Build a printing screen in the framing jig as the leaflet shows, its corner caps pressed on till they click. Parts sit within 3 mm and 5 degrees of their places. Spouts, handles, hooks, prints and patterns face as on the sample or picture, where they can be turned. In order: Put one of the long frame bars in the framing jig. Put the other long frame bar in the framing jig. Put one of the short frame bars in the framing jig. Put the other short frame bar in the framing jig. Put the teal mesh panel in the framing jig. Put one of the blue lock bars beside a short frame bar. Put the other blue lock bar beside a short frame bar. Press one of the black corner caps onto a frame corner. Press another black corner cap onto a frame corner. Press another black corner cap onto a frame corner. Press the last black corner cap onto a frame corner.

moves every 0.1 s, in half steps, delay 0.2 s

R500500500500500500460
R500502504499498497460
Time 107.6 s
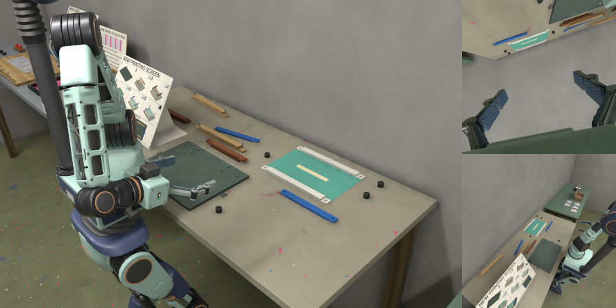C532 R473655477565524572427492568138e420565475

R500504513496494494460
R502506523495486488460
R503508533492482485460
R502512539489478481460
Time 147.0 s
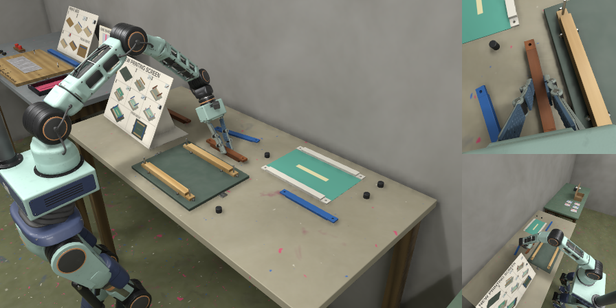C532 R489715611534586463426501433023e417600587

hold
R500484500
R499468497500498500500
R497452485500494500500
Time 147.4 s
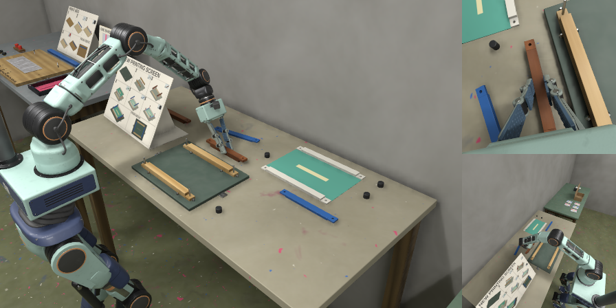C532 R489715611534586463426501433023e417599587

R495444470500488500500e477444470
R495452461500478500500
R492470455500468500500
R493484453499464502500
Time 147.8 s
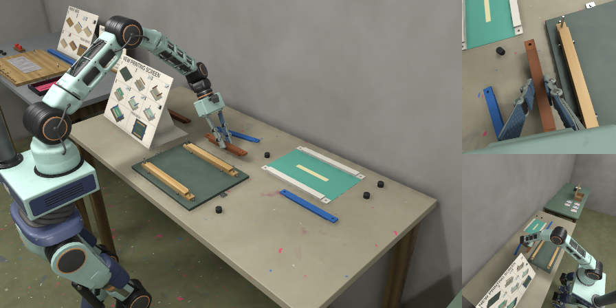C532 R489705607537586466431501428023e413588581

R493486453499462502500
R493488453497462501500
R491490452498464499500
R492492451500464500500
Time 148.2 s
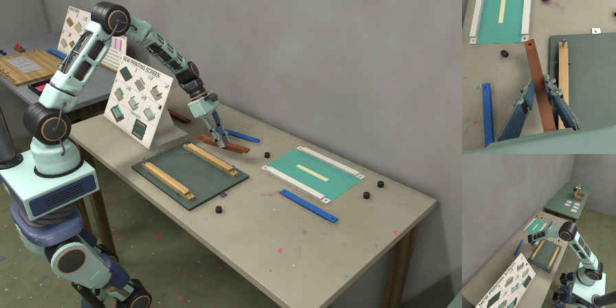C532 R487701596545587477453501411023e408577571

R494492452499462502500
R493494453499462502500
R493494453500464500500
R491494452500462500500e477478475
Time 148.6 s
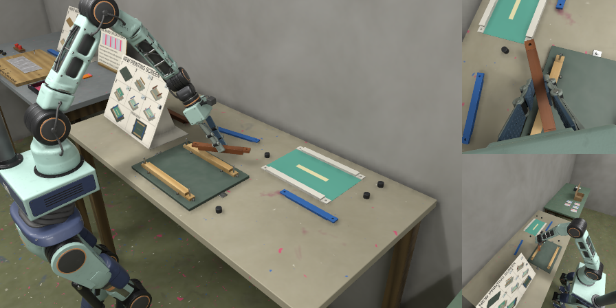C532 R486699586549586490481500402023e404569561

R493496453500464500500e478482482
R491498457499466502500e478490500
R491500461497470501500e476498524
R494494463498470499500e481500524
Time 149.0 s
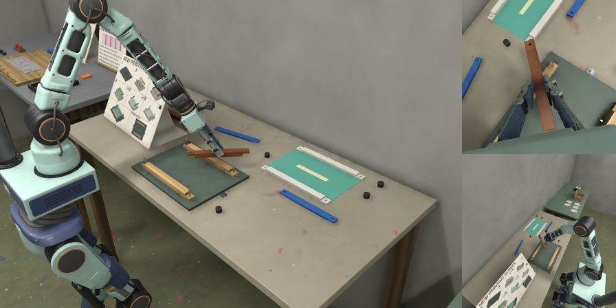C532 R484698576550587505509501400023e399566558

R490496459499466502500e495498502
R491496452500462500500e508496480
R494496452500464500500
R493496453500464500500
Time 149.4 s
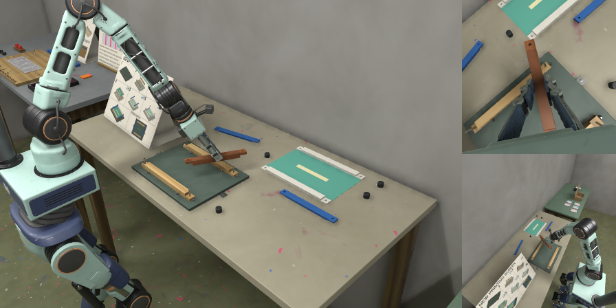C532 R482697567547587517533500406023e397565559

R493498458500466500500
R493502458498470499500
R493506461498474499500
R494514468500482500500
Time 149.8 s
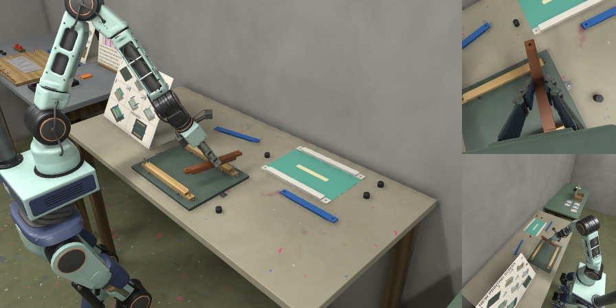C532 R480697557541587528557500418023e402565553

R498526478500490500500
R500530491500496500500
R499522497
R500510500
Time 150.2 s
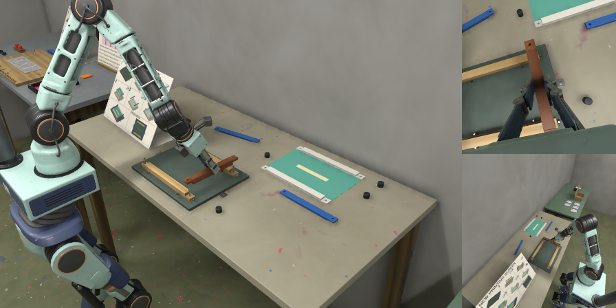C532 R479701551538587533567499425023e408569552

hold
hold
hold
R499500502500498500500
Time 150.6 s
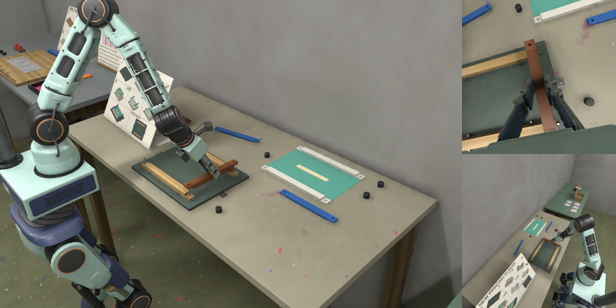C532 R479703551538587533567499425023e409569552

R499502502
R500504500500498500500
R500508500
R500510500
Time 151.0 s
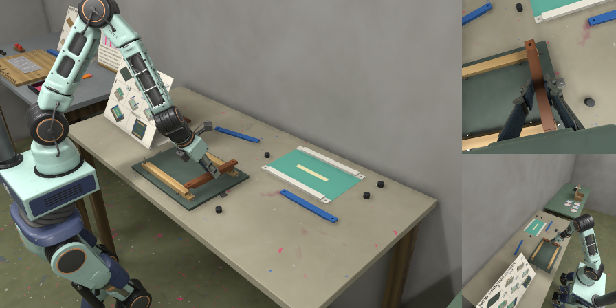C532 R479703551537587533567499426023e410570552

R501510498
R501508498
R500508500501500498500
R500510500
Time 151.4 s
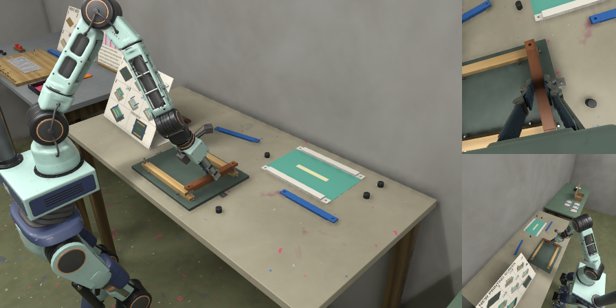C532 R479706551537587533568500426023e412571553

R500510500504500497500
R500510500
R500510500
R500508500501500498500
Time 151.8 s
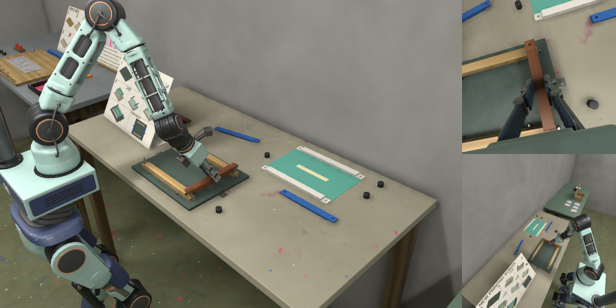C532 R479708551538585535568500426023e414573553

R500508500
R498508499
hold
R499502497
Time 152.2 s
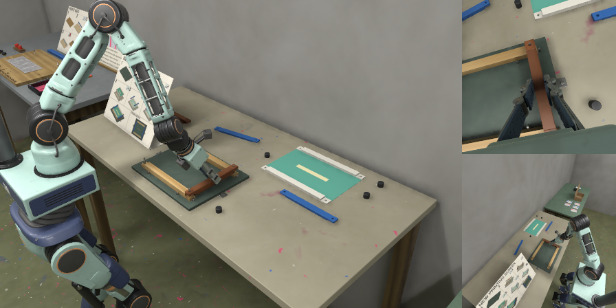C532 R479710551539585535568500426023e416574553

R499500497499500502500
R500502500498500504500
R500502500496500503500
R500504500496500503500
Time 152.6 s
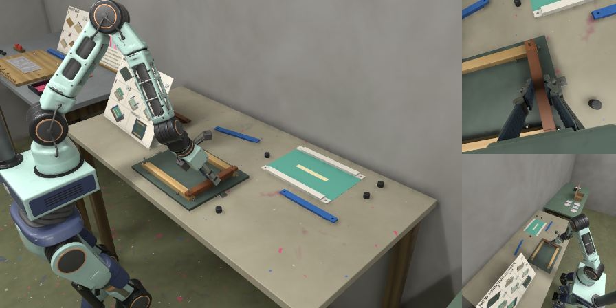C532 R479710551538586535568500426023e416574553

R502506501
R501510503
R499510502
R500506500
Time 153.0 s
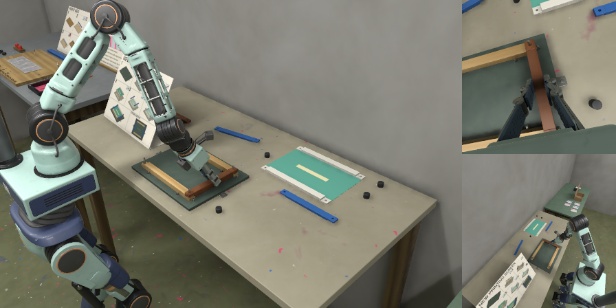C532 R479712551537587534568500426023e416575554

hold
hold
R500502500500500500523
hold
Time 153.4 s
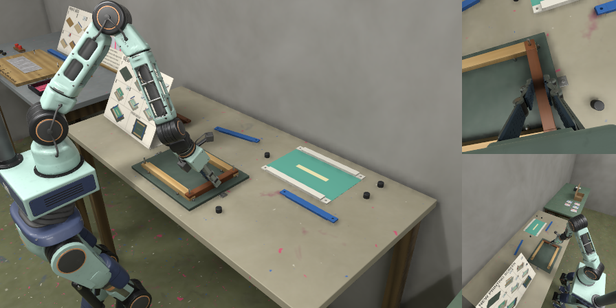C532 R479712551537587534568500426023e417576554

R500500500
hold
R500498500
R501486503500498500500
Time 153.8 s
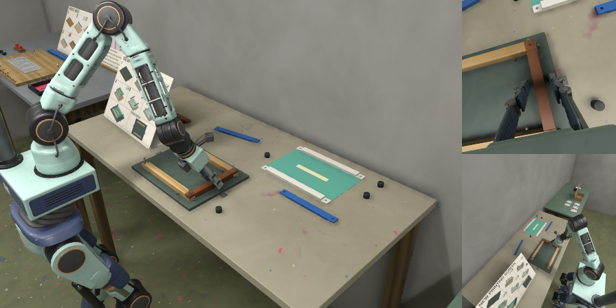C532 R479712551537587534568500426046e417576554

R500468509500496500500
R500452527498486499500
R499446549497476501500
R496452572496470503500
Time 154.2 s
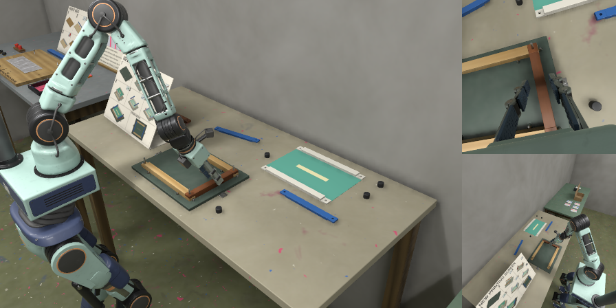C532 R479706554535587535571499430046e412572553

R488468588496468503504
R482482601499468502500
R475490604499468502500e483502534
R472496602499468502500e485506537
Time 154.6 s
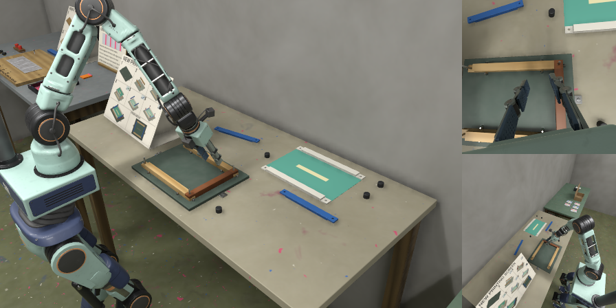C532 R477698572525588540586499448050e405568557

R473500605499468502500
R473502603498468504500
R476500603498470504500
R476498603499470502500
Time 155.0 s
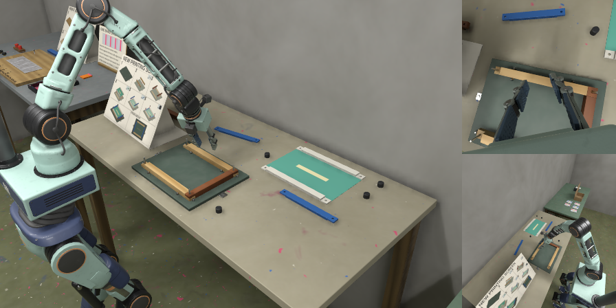C532 R471698595513589543595500470050e403570565

R475500604497468501500
R475500604497468501500e494524546
R473500605499468502500e496528547
R473500603499468502500e499530545
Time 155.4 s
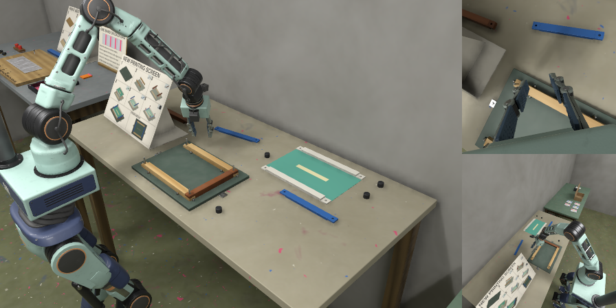C532 R466698618502590543600501493050e401575574

R474500602499470502500e502534544
R475502604499470502500e503540547
R473502603499470502500e504544545
R470500602499468502500e502544544
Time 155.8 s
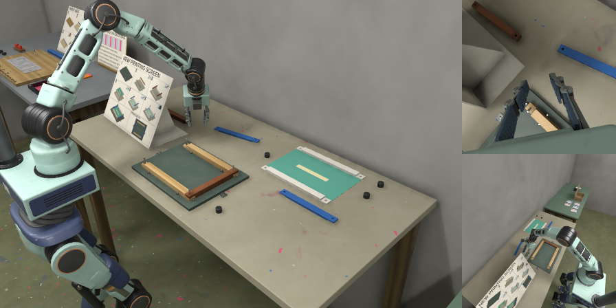C532 R460698640490591540598503517050e401582584

R466500600500468500500e500546543
R460498594501470498500
R452498592499472497500
R445498589499472497500
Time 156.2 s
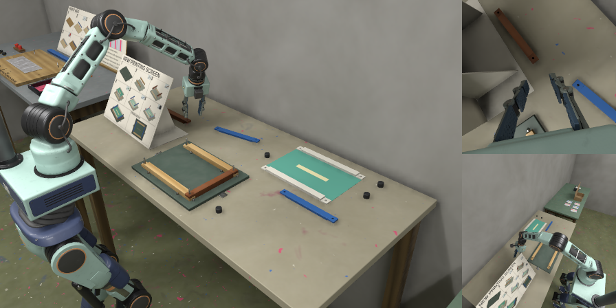C532 R453698662481592535591504540050e402593594

R441504584502472496500
R441510575502474496500
R443516567502478496500e480540535
R451520556502482496500
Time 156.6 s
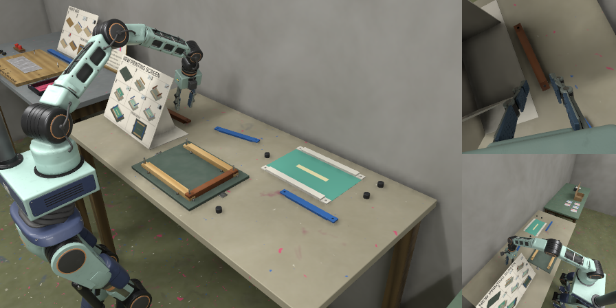C532 R440699680476592530581502559050e399602602

R460520542502486496500
R473520531501490498500
R478520525501492498500
R486516513503494499500
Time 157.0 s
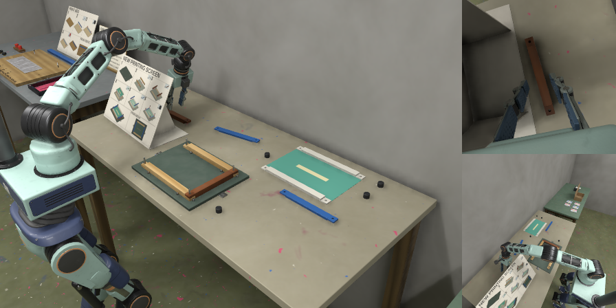C532 R431703690475593527574500568050e396609607

hold
hold
hold
R500512504498502499500
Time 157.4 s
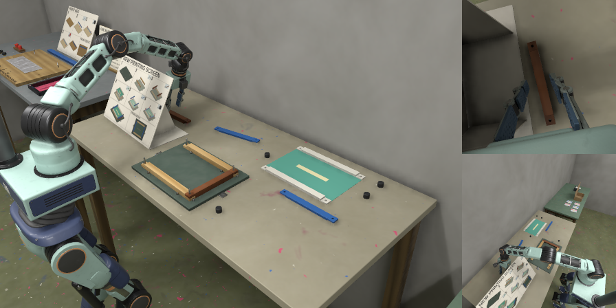C532 R429705692474593527572499570050e396611608

R499526506
R496536507
R497534505
R498528504
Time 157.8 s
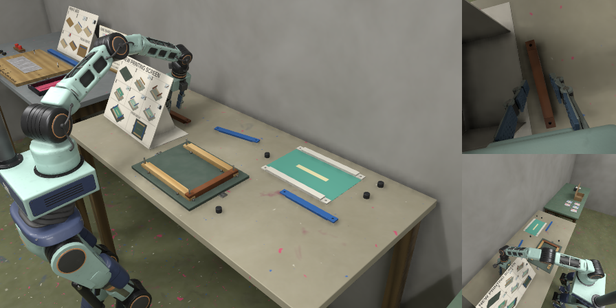C532 R429710693475593527572500569050e396614609

R498520504
R497514501
R500510500
hold
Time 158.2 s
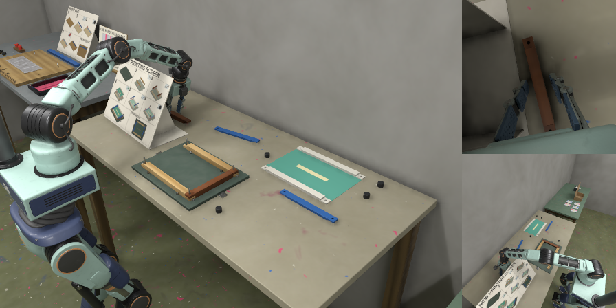C532 R429715694475593527572500569050e397617610

hold
R500498500500500500460
R500500500500500500460
R500500500500500500460
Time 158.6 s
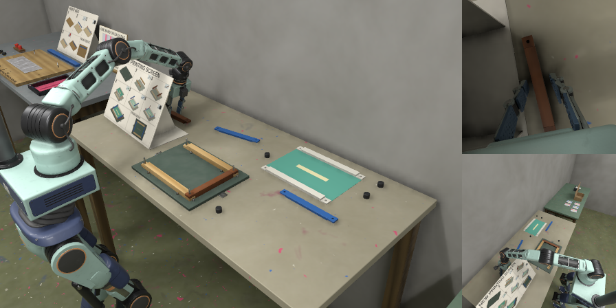C532 R429716694475593527572500569049e397618610

R500500500500500500460
hold
hold
hold
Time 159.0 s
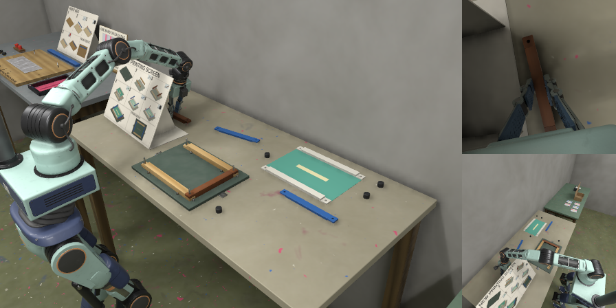C532 R429716694475593527572500569023e397618610

hold
R501486498500502500500
R505470494499504502500
R516452481498510504500
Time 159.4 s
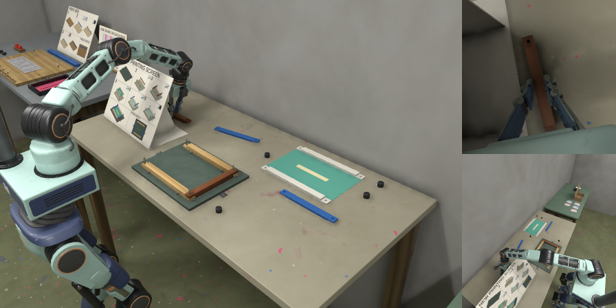C532 R429715694475593527573500569023e397617610

R531446466497518505500
R548448451496528507500e504450475
R560458436496534507500
R565474428498536508500
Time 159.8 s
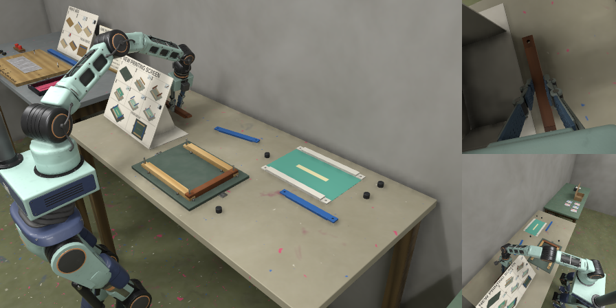C532 R435704687476593529581503558023e397607606

R566484421498536508500
R558492418496536507500
R548494417496536507500e505460469
R535494415497536505500e493454469
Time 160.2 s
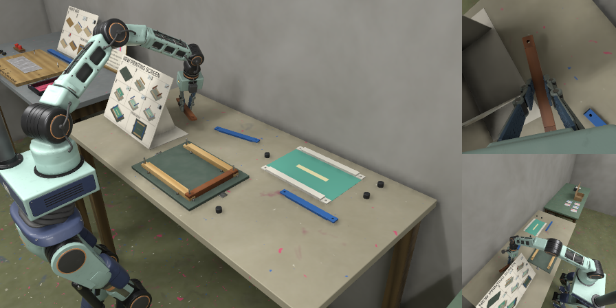C532 R449700670479592534594509534023e401597598

R524492415496536503500
R507492416496538500500
R491492421496536498500
R481492423497536496500
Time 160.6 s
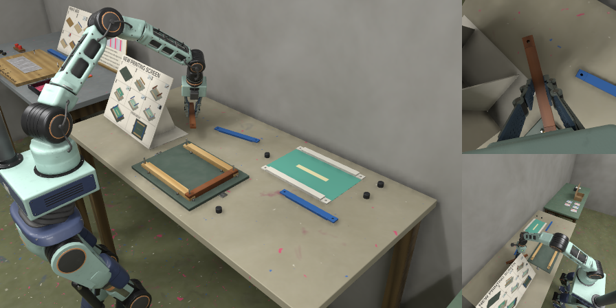C532 R454698652487592538599512506023e398586590

R474492424497536496500
R469494425495536497500
R467496429495536497500e449458464
R466496431496536495500e449462464
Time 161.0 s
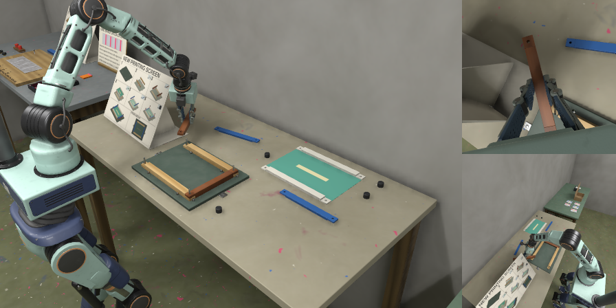C532 R449697635501592539597508478023e389573580

R464496430496536495500
R464498430496536495500
R464502430496536498500
R468504436496534498500
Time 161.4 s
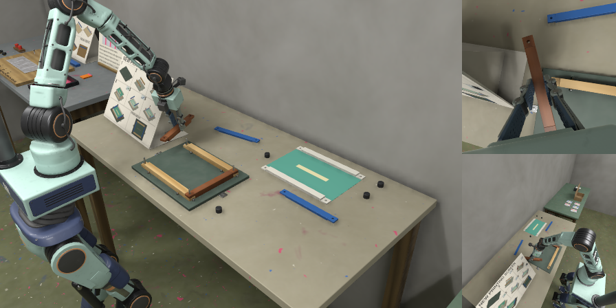C532 R441696620515593535587504452023e379564571

R471508442496532498500
R477514454497526496500
R483516464497520496500
R488522476498516499500
